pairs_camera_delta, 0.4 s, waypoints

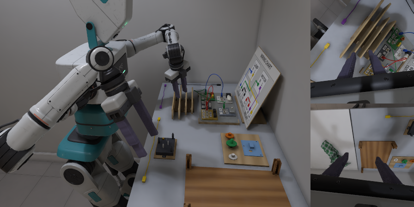R -22 107 700, 45 84 30, 31 -46 83, 89. L 134 -57 1293, 19 69 69, 72 -58 38, 42. Base. Camera 699, -5 -88 -47

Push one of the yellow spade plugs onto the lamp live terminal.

R: position x=+0 y=+0 z=+0 rotation rx=+0.1 ry=+0.0 rz=+0.0 | L: position x=-68 y=+27 z=-26 rotation rx=+16.2 ry=+4.9 rz=+18.3 grip=+3 | base forward=+0 left=+0 turn_left=+0.0
